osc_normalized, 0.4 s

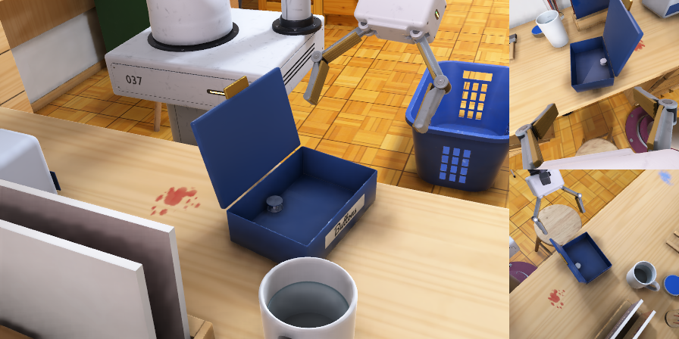R 212 368 78, 67 -13 -73, -20 -98 -1, 144. Camera 808 525 427, -72 -39 -57, -43 90 -8

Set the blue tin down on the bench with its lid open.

[-0.015, 0.001, 0.011, -0.003, 0.011, -0.011, -1.00]
